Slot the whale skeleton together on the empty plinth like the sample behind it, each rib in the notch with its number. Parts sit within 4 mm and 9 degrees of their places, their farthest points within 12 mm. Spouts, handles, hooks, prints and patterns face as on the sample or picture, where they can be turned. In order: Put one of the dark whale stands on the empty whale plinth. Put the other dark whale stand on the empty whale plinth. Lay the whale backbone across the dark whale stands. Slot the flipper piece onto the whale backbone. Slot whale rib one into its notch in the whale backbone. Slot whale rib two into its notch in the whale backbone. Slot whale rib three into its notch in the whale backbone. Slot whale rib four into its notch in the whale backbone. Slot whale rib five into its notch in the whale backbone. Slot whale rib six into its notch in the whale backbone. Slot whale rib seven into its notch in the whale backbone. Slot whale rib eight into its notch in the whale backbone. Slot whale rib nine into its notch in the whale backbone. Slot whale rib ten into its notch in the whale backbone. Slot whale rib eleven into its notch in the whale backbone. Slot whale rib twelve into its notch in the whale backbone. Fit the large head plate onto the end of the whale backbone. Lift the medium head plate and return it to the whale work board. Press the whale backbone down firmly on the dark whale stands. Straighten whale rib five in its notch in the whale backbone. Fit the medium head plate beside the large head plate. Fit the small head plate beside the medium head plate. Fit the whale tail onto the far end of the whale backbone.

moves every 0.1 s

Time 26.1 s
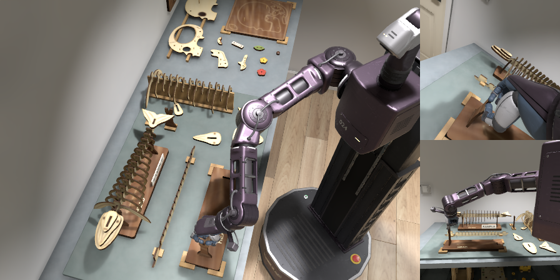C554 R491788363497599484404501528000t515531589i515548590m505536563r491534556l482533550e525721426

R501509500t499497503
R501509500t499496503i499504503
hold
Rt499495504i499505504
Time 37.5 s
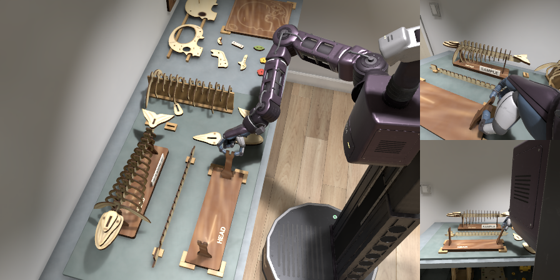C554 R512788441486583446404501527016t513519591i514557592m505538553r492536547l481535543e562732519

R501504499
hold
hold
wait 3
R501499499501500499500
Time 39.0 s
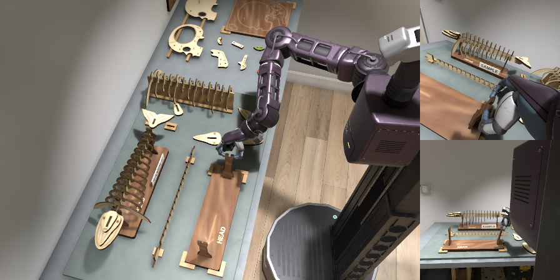C554 R511789438491592463404502527016t513519591i514557592m505538553r492536547l481535543e553727510

R497499483516500496500e474485465
R497501485515500496500e475479462
R498503490e484484473
R499505496e494493489
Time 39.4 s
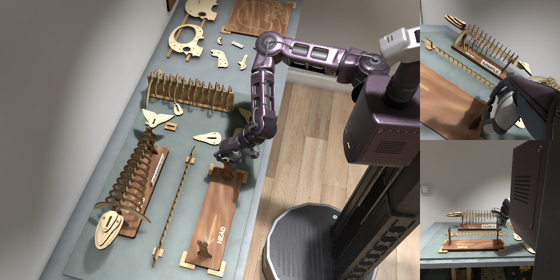C554 R510789432496598481404501528016t513519591i514557592m505538553r492536547l481535543e543720497

hold
hold
hold
hold
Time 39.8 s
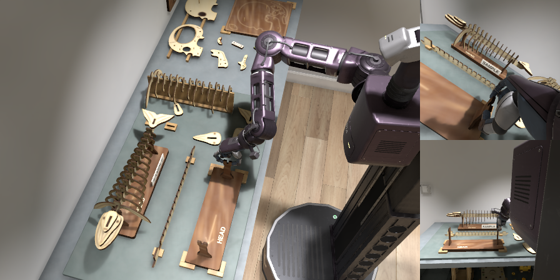C554 R510789433496598481404501528016t513519591i514557592m505538553r492536547l481535543e543719496

R501504499t500515494i504482490
R501505499t500518492i504479488
R501506500t500519492
R501506500
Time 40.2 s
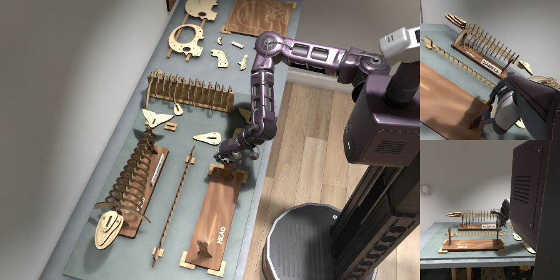C554 R510790433495598481404501528016t513519591i515557592m505538553r492536547l481535543e543720496

Rt501519492
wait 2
R500501499t501510496i501488495
R500500500t499500500i500499500
Rt500498500i500502500
Rt499495500i499504500
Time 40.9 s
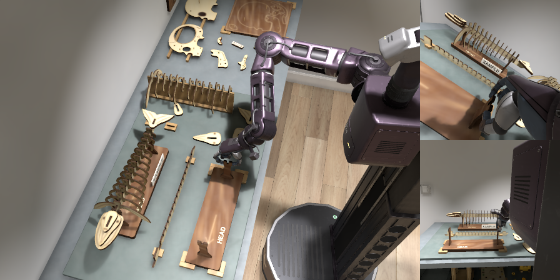C554 R510790433496598481404501528017t512519591i516558592m505538553r492536547l481535543e543720497

R501495499t500493500i499508500m500499502r500500501l500500501e500494501
R501490499i498507499m500500505r500499504l500500503e499487500
R502487499t501499499i498504499m500500506r500499503l500499503e499484500
R503488499i498500499m500500505r500499505l501498505e499485499
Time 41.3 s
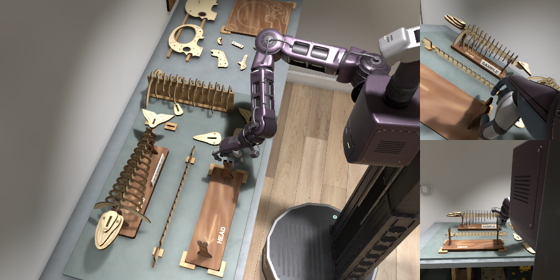C554 R510787433496598481404501528026t512512591i515565592m505537557r492535550l481535545e543716496

R502492499t501502500i499499500m500500505r500499504l500499503e499490500
R501497499r500499504
Rm500500503l500500501
Rr500500502l501499502
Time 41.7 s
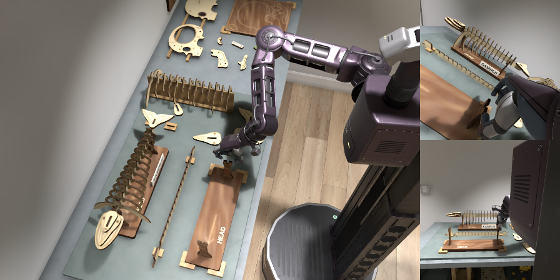C554 R510785433496598481404501528024t513514591i514564591m505537562r492534555l482534548e543714496

Rt501504500i501494500
R500498499t501511500i501488500
R500496499i501488500
Rt501509500i501495500
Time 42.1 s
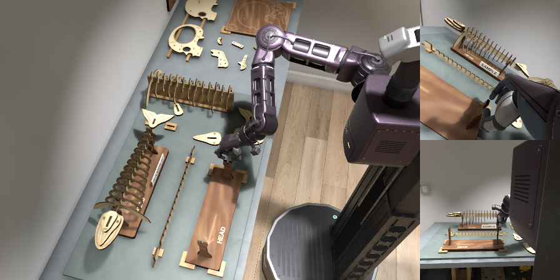C554 R510784433496598481404501528009t514523591i515554592m505537562r492534556l482533550e543713496

Rt501506500i501495500
hold
Rt499495499i500496499
R501501498t500502496i502490495m500500498r500500498l500500498
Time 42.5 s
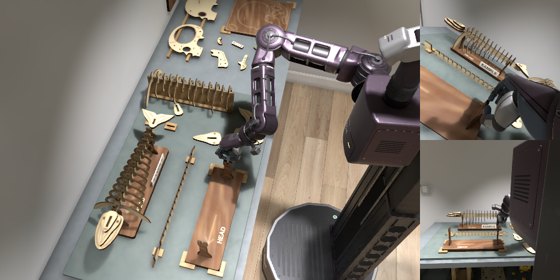C554 R510784433496598481404501528005t515526591i515550591m505537562r492534556l482533550e543713497

R501502498t500501499i500499500m500499500r499500500l500500501
R501503499t500502500i499502501m500500501l500500501
R501504499t500501502m500500501r500500501l500500501
R501504499t500503499i500497499m500500499r500500499l500500499
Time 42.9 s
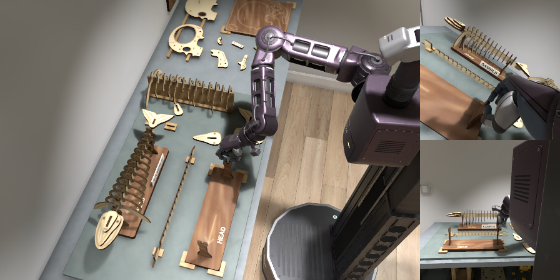C554 R510786433496598481404501528003t515528590i515550591m505537563r491534556l482533550e543714496

R501503499t500501500i500501500m499500500r501500500l501500500
R501503499
R501504499m500500501
R500504499t500500501
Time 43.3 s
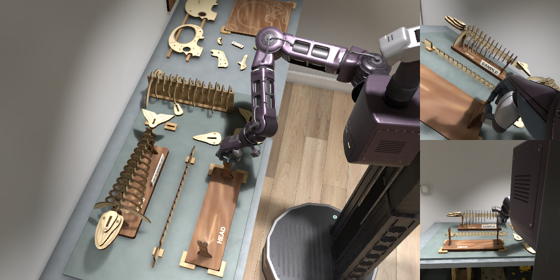C554 R510787433496598481404501528001t515529589i515549591m505536563r492534556l483533550e543715496

R500506499
R500507499i500501502
R501508499i500501501
R501509500t500502500i500498500m500500499r499500499l500500499
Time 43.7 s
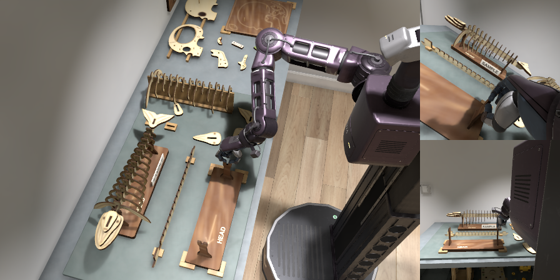C554 R510788433495598481404501528000t515530589i516550591m505536563r492534556l483533550e543716496

R501509500t500505498i500495498m500500497r499500497l500500498
Rt501506498i501494498
R500507499t500504499m500500497l500500498
Rt500500502i500500502m500500497r500500498l501500498
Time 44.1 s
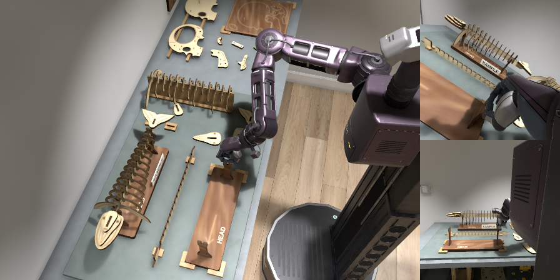C554 R510789433495598481404501528000t516534587i517545588m505536559r491534553l482533548e543717496

Rt499499502i499501502r500500498
Rt499498502i499502502m500500498l500500499
R500502499t499495503i499505503m500500501
R501495499t499490503i498510503m500500502r500500502l500500501e499492498
R501484499t499487503i498513503r500500502l500500503
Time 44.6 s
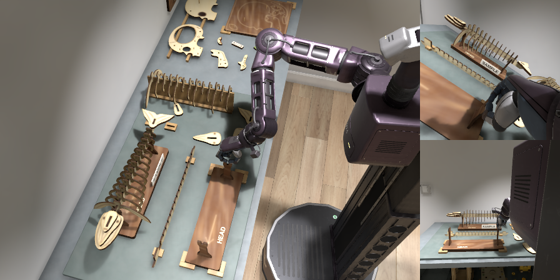C554 R510788433496598481404501528000t515531589i516549590m505536558r492533552l482533547e543716496

R501475498t499489502i498511501m500500502
R501476499m500500503r500500502e501480500
R501482499i500502500l500500501e501481500
R501491498t500499500
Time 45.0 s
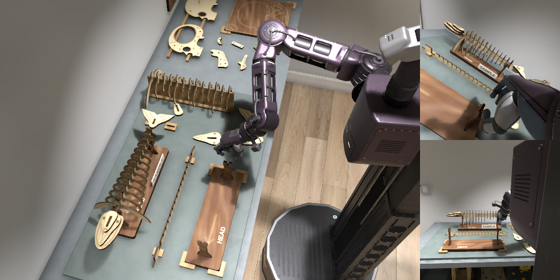C554 R510779433496598481404501528015t514520591i514559591m505536561r492533554l482533549e543708496

Rr500501501
R500499499
hold
hold
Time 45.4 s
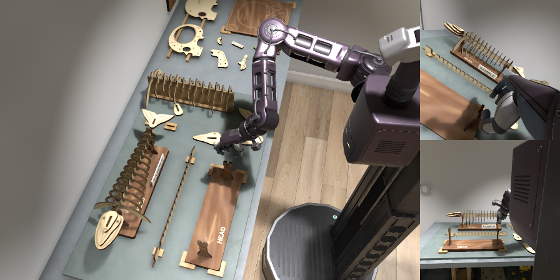C554 R510778433496598481404501528015t514520591i514559591m505536562r492534555l482533550e543707496

Rt500498503i500503505m500500504
Rt500490510i500513512m499504519
Rt501478513i501524513m499524537
Rt501473510i503525508m499544538
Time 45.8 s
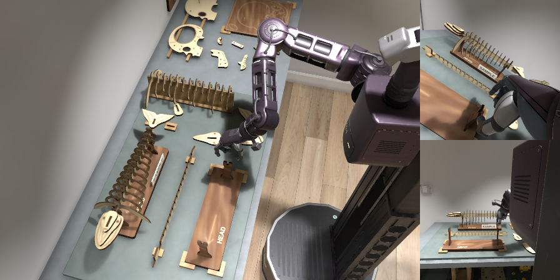C554 R510778433496598481404501528043t514506602i514577605m504546590r492534555l482533550e543707496

Rt500478503i504515502m500545524
Rt498489500i505506500m502534508
Rt498496499i504502499m501517500
hold
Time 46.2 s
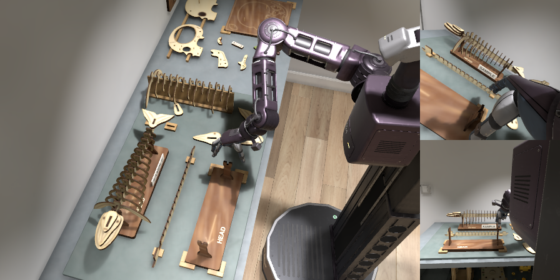C554 R510779433496598481404501528081t513490603i520586605m505588605r492534555l482533550e543707496

Rm500503500
Ri500503499
hold
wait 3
R500500498t500502501i500499500m500499500
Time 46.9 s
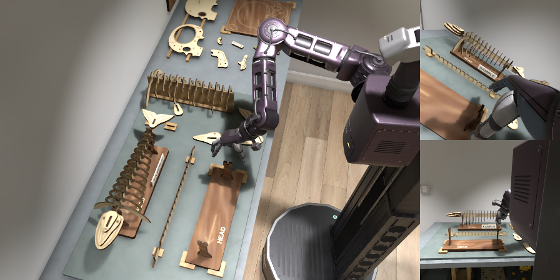C554 R510779433496598481404501528081t513490603i520588605m505590605r492534555l482533550e543707496

R496500496t500516501i500488500m500488500
R490501493500500501500
R480503489500500502500t500511500m500489499
R471504484500500503500t500504500i500491499m500488500
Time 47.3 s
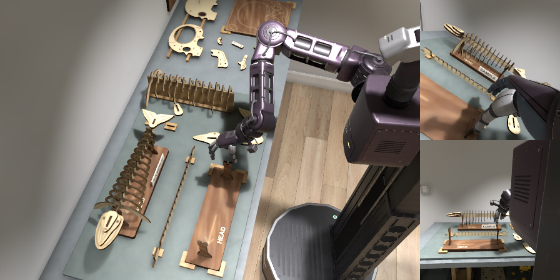C554 R506779431495598481404500528061t513504606i520575605m505579605r492534555l482533550e542708494

R463505481499501503500t500511499i500487500m500488500e491507478
R459505478499501504500t500501498i500487500m500488500e490508472
R457507477499500504500t500506499i500488500m500488500e491510471
R457509477499500504500t500509500i500495500m500488500e491514468
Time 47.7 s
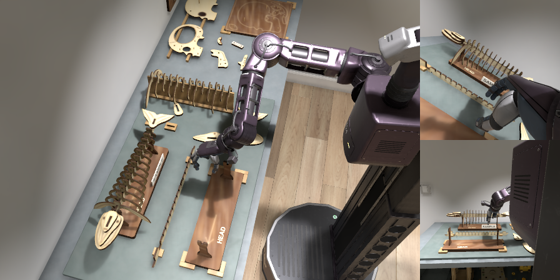C554 R489782423490597480404496528042t513509605i520562605m505565605r492534555l482533550e538712483

R459515478499500504500t500511500i500496500m500495500
R462522479499500504500t500511500i500496500m500495500
R469531482499500504500t500503499m500497499
R475537485499500504500t501514496i499490498m500489497r500500498l501500499
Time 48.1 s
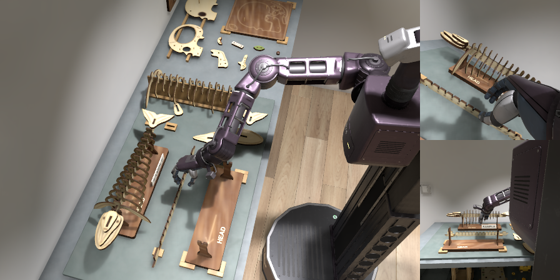C554 R473791415486597478404493528024t513521605i520556605m505557605r492534555l482533550e536722469

R481539488t500505499i500498500m500498499r500499500l501500500
R486537491500500503500t501517495i499493498m500494498r500500498l500500499e510541474
R493533495t500499501i500501501m500502501r500500501l500500501e512538481
R498529499t499495502i501504501m500504502e511531486
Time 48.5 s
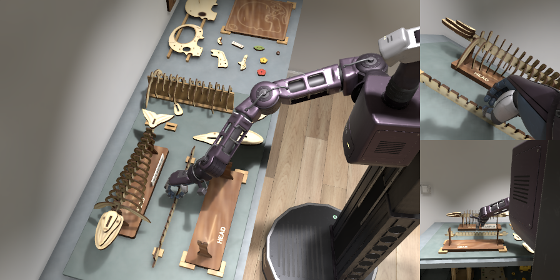C554 R466806411484596478405490529005t513533601i519550604m505551603r492534554l482533549e539738458

R500522499m500505502e509522488
R501516500e506515491
R501508499i500501500e504508495
hold
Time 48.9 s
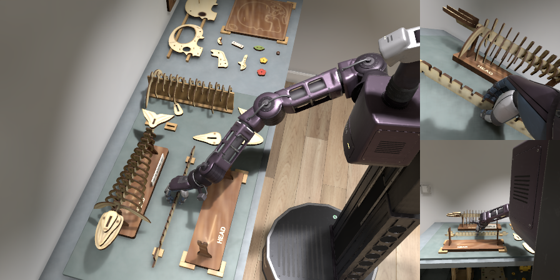C554 R466813411483596478405490529019t512524604i520556605m505555605r492534555l482533550e542745455

hold
hold
R502499500t500506500i500495500m500495500
hold
